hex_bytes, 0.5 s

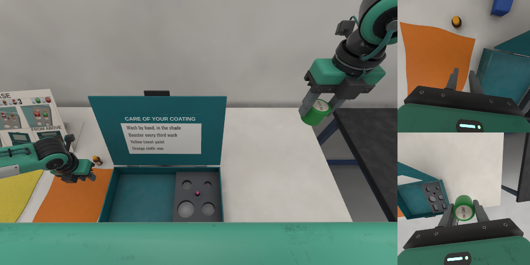R 273 325 295, 0 100 0, 100 0 0, 47. L -416 671 269, 0 100 6, 100 0 1, 26. Base. Head 0 54. Camera 789, 0 82 58, 100 0 0

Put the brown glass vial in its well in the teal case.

8077FB8017F9800800A57C3E5AA86A7F87717FF742800800800800800
